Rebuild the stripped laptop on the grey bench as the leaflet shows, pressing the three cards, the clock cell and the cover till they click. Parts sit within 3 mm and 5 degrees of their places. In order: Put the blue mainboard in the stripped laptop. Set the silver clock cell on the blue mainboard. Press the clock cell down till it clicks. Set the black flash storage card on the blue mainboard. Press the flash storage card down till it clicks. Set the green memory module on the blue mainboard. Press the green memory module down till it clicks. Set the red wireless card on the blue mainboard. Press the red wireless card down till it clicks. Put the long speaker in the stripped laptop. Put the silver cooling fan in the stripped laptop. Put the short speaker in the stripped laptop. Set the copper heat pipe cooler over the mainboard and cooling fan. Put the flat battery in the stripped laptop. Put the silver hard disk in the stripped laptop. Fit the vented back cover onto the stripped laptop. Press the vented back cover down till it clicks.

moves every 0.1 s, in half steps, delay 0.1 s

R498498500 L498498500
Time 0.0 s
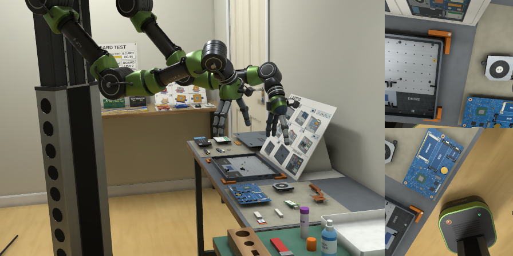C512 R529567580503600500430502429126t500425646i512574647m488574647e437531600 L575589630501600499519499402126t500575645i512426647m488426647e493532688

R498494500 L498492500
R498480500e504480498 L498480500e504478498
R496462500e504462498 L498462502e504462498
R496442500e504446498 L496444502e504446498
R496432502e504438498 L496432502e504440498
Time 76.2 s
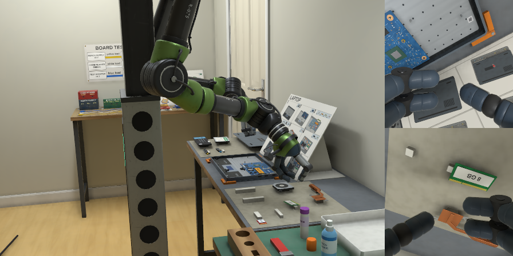C512 R574607560527596501440516579026t500478629i512521631m488521631e479523534 L560598687530595508538480591018t500519629i512483631m488483630e455522657

R493514517484454509500 L504482547502474486500
R493514515484454511500 L503482549502472486500
R493516515484454511500 L503482549505472485500
R496516513484452511500 L504482547505472485500
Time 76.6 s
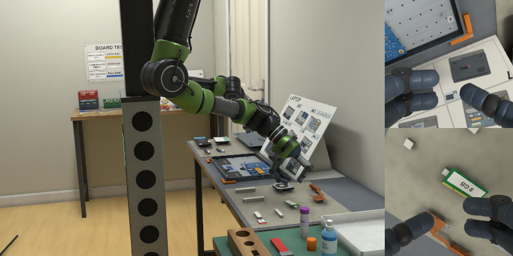C512 R573610562522598499421518559026t500478629i512521631m488521631e480523533 L561595694536592514523477595018t500519629i512483631m488483630e456522654

R496516513484452509500 L504482547505472485500
R496518511484452509500 L504482547502472486500
R496518509484452509500 L504482547502472486500
R496520509484454511500 L504482547502472486500
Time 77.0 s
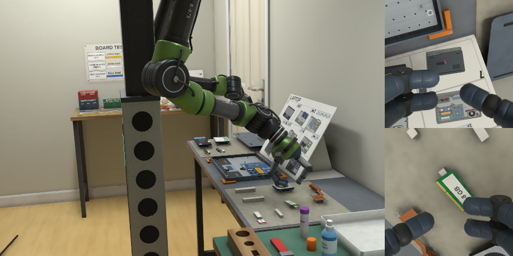C512 R572612564516599495408517535026t500478629i512521631m488521631e480523533 L562592702541589521506474596018t500519629i512483631m488483630e458523652

R497518508484454511500 L502482547504474487500
R497520506484454511500 L502484547504474487500
R499520504484454509500 L503484541504476487500
R499520504486456510500 L504486535502480488500
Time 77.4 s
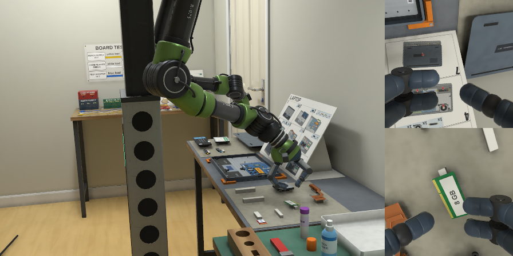C512 R571615566512599490401513510026t500478629i512521631m488521631e481523535 L562589710543585529490473596018t500519629i512483631m488483630e461524651

R500516502488462508500 L503488529502484490500
R500514502491470506500 L502490523501488494500
L499494514501492496500
hold
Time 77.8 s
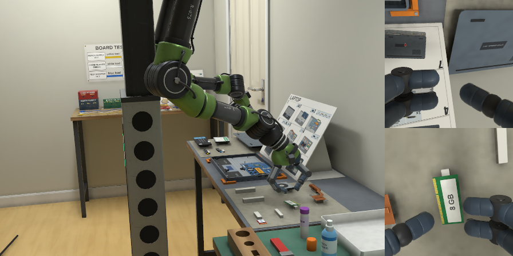C512 R571618566510598485401508487026t500478629i512521631m488521631e481524536 L563587715545583534479473594018t500519629i512483631m488483630e463525650

hold
hold
hold
R498516500498498502500 L500500500
R498532498497498504500
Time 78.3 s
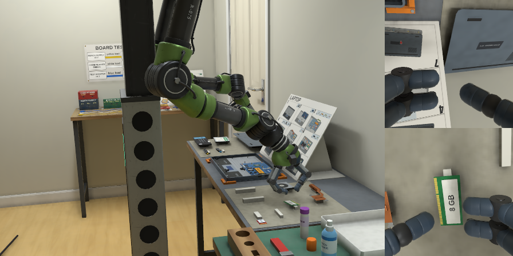C512 R571619566510598484402507483026t500478629i512521631m488521631e482524537 L563587716545582535477473594018t500519629i512483631m488483630e464525650

R498542498
R500542498
R500536500
R500528500
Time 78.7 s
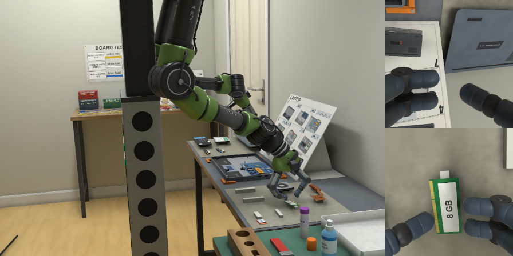C512 R571624566509598483402506483026t500478629i512521631m488521631e484525538 L563587716545582535477473594018t500519629i512483631m488483630e464525650

R498518500
hold
hold
hold
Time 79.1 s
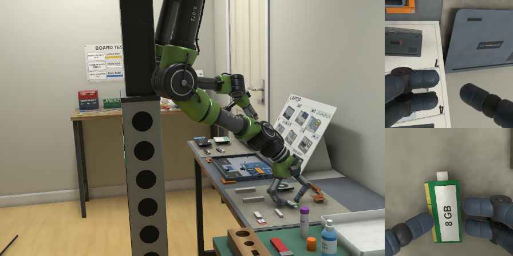C512 R571628566508598483402505483026t500478629i512521631m488521631e486526539 L563587716545582535477473594018t500519629i512483631m488483630e464525650

Rt500504500i500495500m500495500
Rt500505500
Rt500501500i500499500m500499500
Rt500502499i500498499m500498499
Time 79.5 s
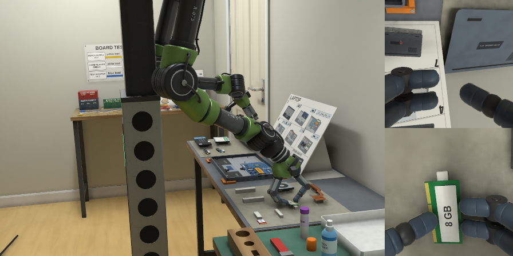C512 R571628566509598483402506483019t500481630i512518631m488518631e486526539 L563587716545582535477473594018t500519629i512483631m488483630e464525650

Rt500503498i500497498m500497498
Rt500504498i500496498
Ri500497499
hold
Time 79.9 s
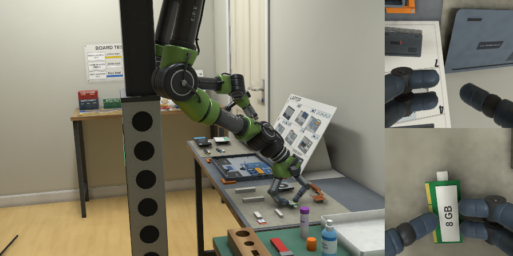C512 R571628566509598483402506483017t500482629i512517630m488516630e486526539 L563587716545582535477473594018t500519629i512483631m488483630e464525650

hold
R500492500
R500482500
R500468500
R498452502
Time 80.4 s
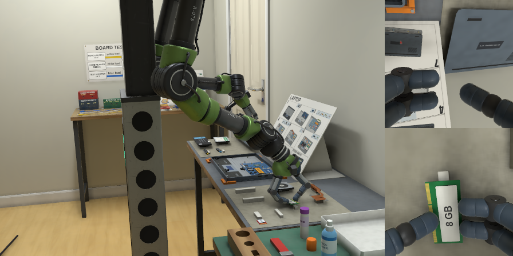C512 R571626566509598483402506482017t500482629i512517630m488516630e485526539 L563587716545582535477473594018t500519629i512483631m488483630e464525650

R498432514502500498500
R496420532507500497500
R496434568509500497500
R492460602509498497500
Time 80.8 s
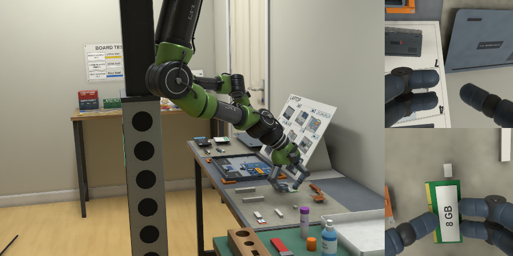C512 R571616569510598485402507483017t500482629i512517630m488516630e482524536 L563587716545582535477473594018t500519629i512483631m488483630e464525650

R493482629509498497500
R493494639509500497500
R492498643509500497500
R490500643509500497500
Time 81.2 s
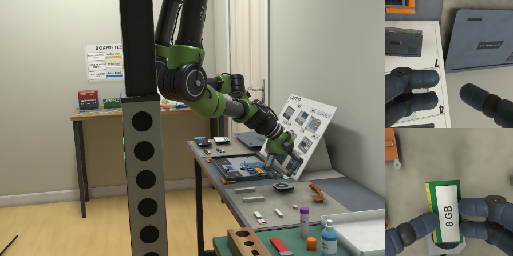C512 R570613587511599489402509482017t500482629i512517630m488516630e491526532 L563587716545582535477473594018t500519629i512483631m488483630e464525650

R490500643509500497500
R490500643509500497500
R490498645511500498500
R490498643509500497500
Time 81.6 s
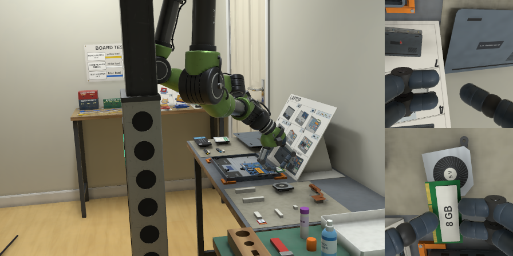C512 R570613610513599493402512483017t500482629i512517630m488516630e504529539 L563587716545582535477473594018t500519629i512483631m488483630e464525650

R490498643509500497500
R491502641509500497500
R490510634511500498500
R490522622511498496500
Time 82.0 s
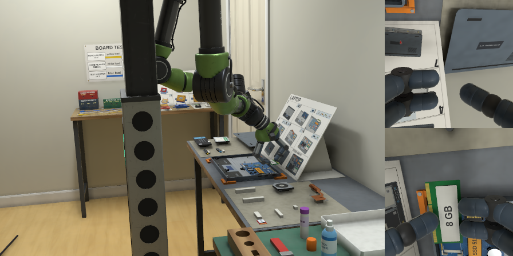C512 R569614632515599497402515484017t500482629i512517630m488516630e513531554 L563587716545582535477473594018t500519629i512483631m488483630e464525650

R492536588
R495544552507498497500
R496536522
hold
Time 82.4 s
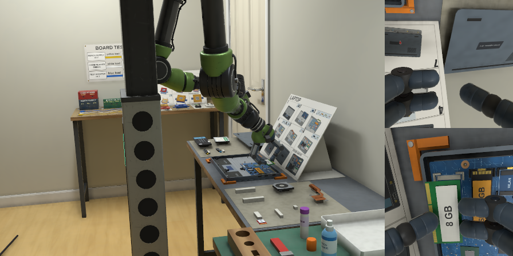C512 R568619646517599501403517483017t500482629i512517630m488516630e517529568 L563587716545582535477473594018t500519629i512483631m488483630e464525650

hold
R498502498502500500500
hold
hold
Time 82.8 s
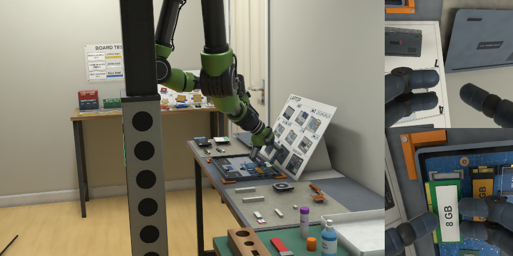C512 R568621647517599502403517484017t500482629i512517630m488516630e518529570 L563587716545582535477473594018t500519629i512483631m488483630e464525650

R500514498502500502500
R503526496501498504500
R503532496
R501528496
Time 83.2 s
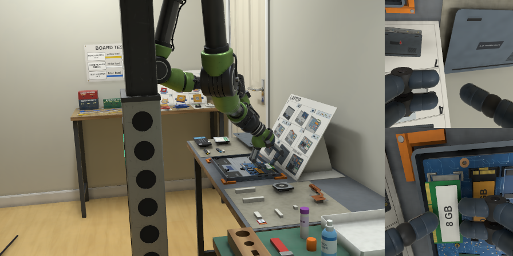C512 R568623647516599503403516483017t500482629i512517630m488516630e518529570 L563587716545582535477473594018t500519629i512483631m488483630e464525650

R498518498
hold
R498504498
hold
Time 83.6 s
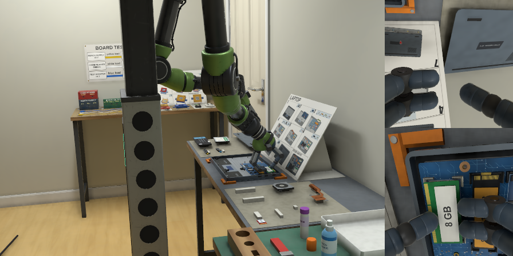C512 R568626647515599503403515483017t500482629i512516629m488516629e519528572 L563587716545582535477473594018t500519629i512483631m488483630e464525650

hold
R496504497t500502499i500499500
R494504497t500500499i500502501m500502501
Rt500497500i500504501m500504501
Rt500496501i500506502m500506502
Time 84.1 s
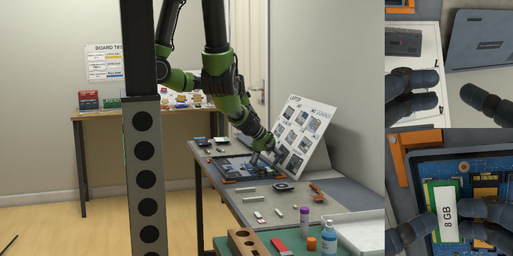C512 R568626647515599503403515483017t500481629i512516629m488516629e519528572 L563587716545582535477473594018t500519629i512483631m488483630e464525650

R496500497i500506502m500506502
R497498495t500497501i500507502m500506502
Rt500499500m500507502
Ri500506503
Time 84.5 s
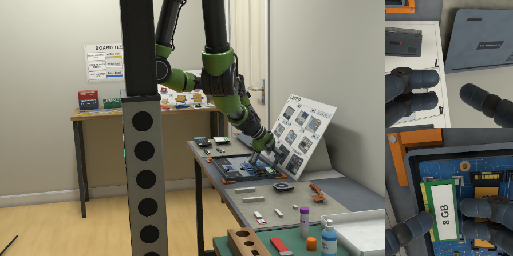C512 R568626647515599503403515483025t500477630i512519629m488519629e519528572 L563587716545582535477473594018t500519629i512483631m488483630e464525650

Rt500501500m500505503
Ri500505503
Rm500504502
Rm500504502
R494502497
R494492497
R494482497
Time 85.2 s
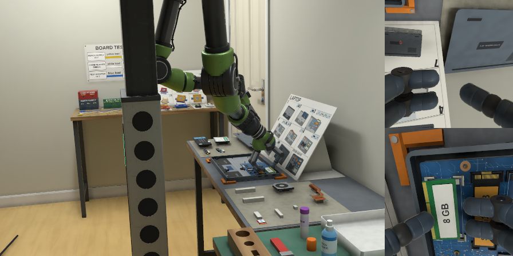C512 R568625647515599503403515483026t500478630i512521631m488521630e519529572 L563587716545582535477473594018t500519629i512483631m488483630e464525650

R497480495
R498484498i500500499m500499500
Ri500497499m500497499
Ri500497499
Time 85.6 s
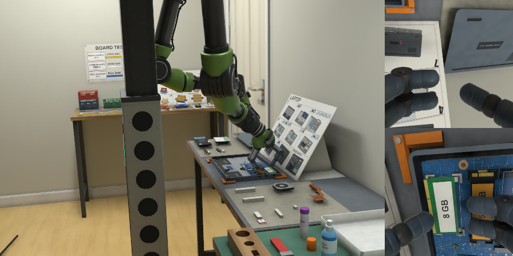C512 R568623646515599503403515483029t500478630i512524632m488524632e518529570 L563587716545582535477473594018t500519629i512483631m488483630e464525650

Ri500497499
hold
R498500500500500502500
R498500502499500508500
R499500506497500516500m500499499
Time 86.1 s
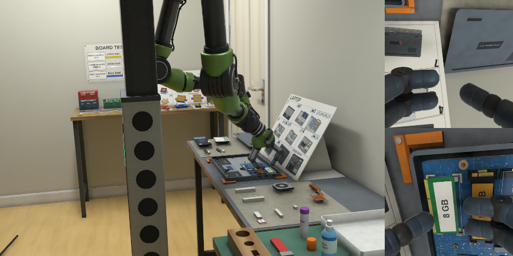C512 R567623646515599503403515483026t500478630i512521631m488522631e518529570 L563587716545582535477473594018t500519629i512483631m488483630e464525650

R498502512495502526500
R499502516494502531500
R499502518492502531500
R498502514495500530500
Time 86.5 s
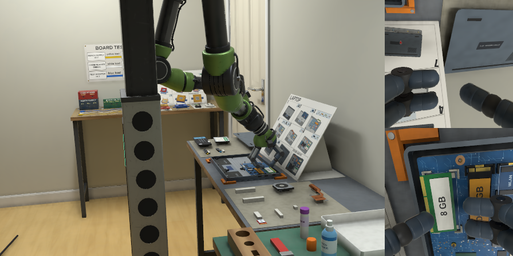C512 R567623648504600501401504483026t500478630i512521631m488521630e520528573 L563587716545582535477473594018t500519629i512483631m488483630e464525650

R498502510496500522500
R497506506
R498510502
R498512500
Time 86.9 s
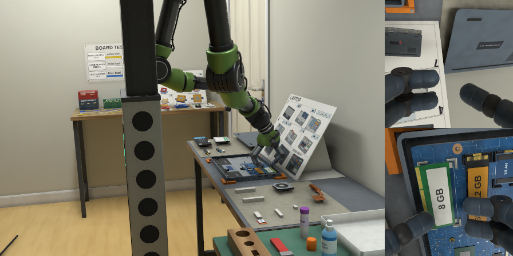C512 R567624650491600499402490484026t500478630i512521631m488521630e523527578 L563587716545582535477473594018t500519629i512483631m488483630e464525650

hold
hold
R494504497
R492504497t500498501
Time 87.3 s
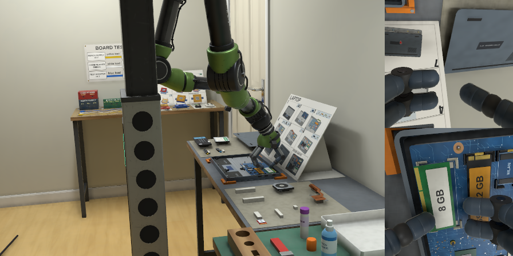C512 R567625650490599498402490484025t500479629i512521631m488521630e524526579 L563587716545582535477473594018t500519629i512483631m488483630e464525650

R491504496
R491504494
R491504492
R494504489
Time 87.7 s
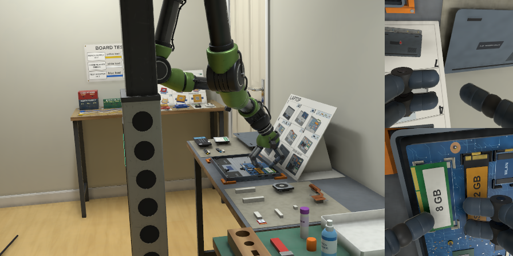C512 R566625650490600499402490484026t500478629i512521631m488521630e524526579 L563587716545582535477473594018t500519629i512483631m488483630e464525650

R494504489
R492504488
R492502488
R490502488t500498502
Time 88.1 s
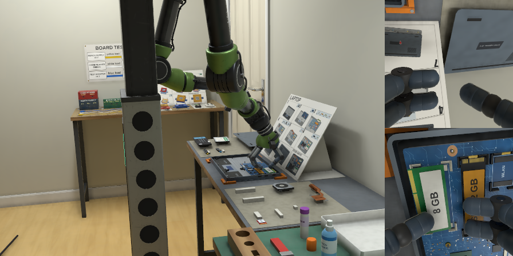C512 R565625649490600499402490483026t500478629i512521631m488521630e523527578 L563587716545582535477473594018t500519629i512483631m488483630e464525650

hold
R494502491
R496498491t500500501
R499492492498500498500
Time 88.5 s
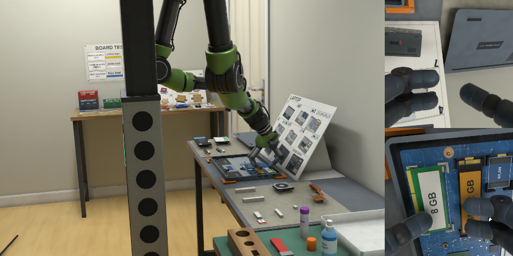C512 R565625649490600499402490483027t500477630i512521631m488521630e523527577 L563587716545582535477473594018t500519629i512483631m488483630e464525650

R506492491502500490500
R514494492503500482500t500501499
R516498491504500478500
R514500492504500480500
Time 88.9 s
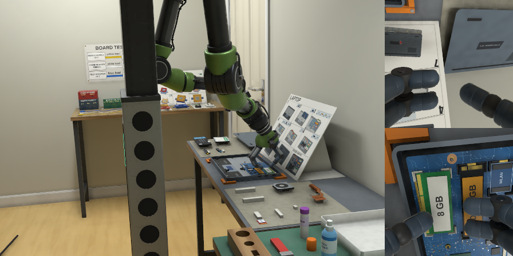C512 R566624647496600499401495483027t500477630i512521631m488521630e521528575 L563587716545582535477473594018t500519629i512483631m488483630e464525650

R509500494502500486500
hold
hold
R500500498500500498500
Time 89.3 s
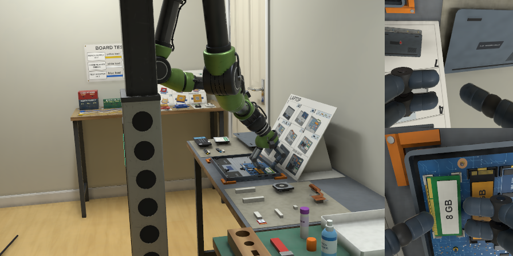C512 R568624647503600500401503483026t500478630i512521631m488521630e520528573 L563587716545582535477473594018t500519629i512483631m488483630e464525650

hold
hold
R496494497499500504500
R494488497498500512500
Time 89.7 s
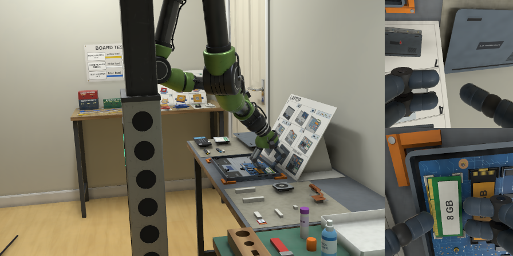C512 R568624647503600500401503483026t500478630i512521631m488521630e520528573 L563587716545582535477473594018t500519629i512483631m488483630e464525650

R491488494496500522500
R487492494494500531500
R485496495495500538500
R485498495495498538500
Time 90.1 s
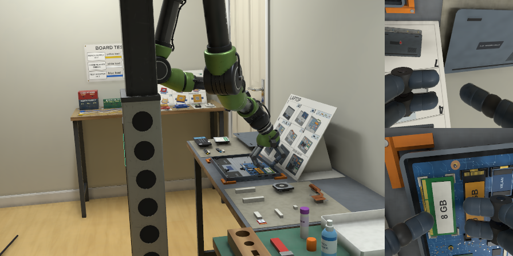C512 R566623646492600498402492484026t500478630i512521631m488521630e521528573 L563587716545582535477473594018t500519629i512483631m488483630e464525650

R487502496497498530500
R491508496496500520500
R494514499
R496520499
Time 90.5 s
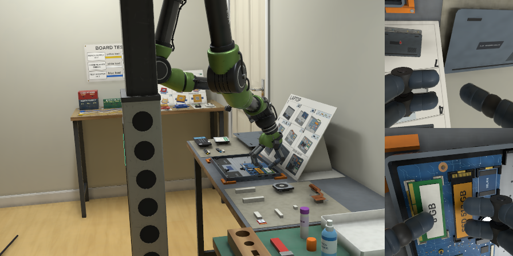C512 R564624646476597496404476484026t500478630i512521631m488521630e524527576 L563587716545582535477473594018t500519629i512483631m488483630e464525650

R496524497500500502500
R497528495
R495526495t500497503
Rt500495505
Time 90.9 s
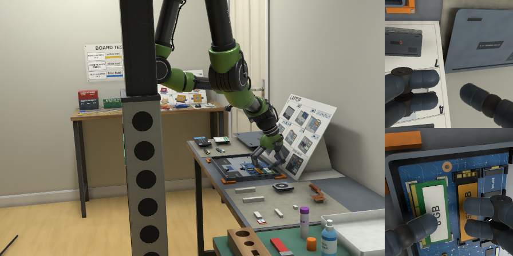C512 R565626646476597496404475484022t500482625i512521631m488521630e526526578 L563587716545582535477473594018t500519629i512483631m488483630e464525650

Rt500493506
R489518494t500491507
Rt500490508
Rt500489509
R489516494t500491507
R489502494t500496504i500498499m500498499
R489484494500502502500t500499503i500496499m500497499
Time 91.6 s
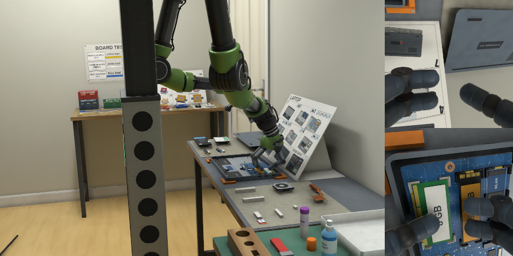C512 R565626646476597497404476484021t500483625i512521631m488521630e526526579 L563587716545582535477473594018t500519629i512483631m488483630e464525650

R489468492502512500500t500500502
R491454492507524497500m500498500
R496442491511536496500t500498502i500501501m500500501
R495442485515542495500
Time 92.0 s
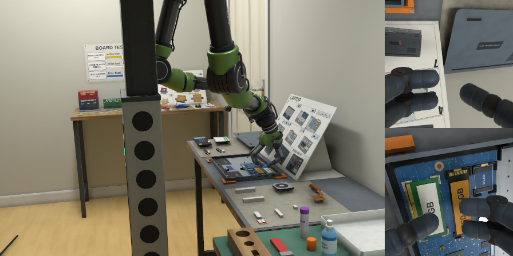C512 R564621646476597500403477490018t500482628i512517630m488518630e524527575 L563587716545582535477473594018t500519629i512483631m488483630e464525650

R495450473516546493500
R493460462516548493500
R489474447516548493500
R487484439516548493500
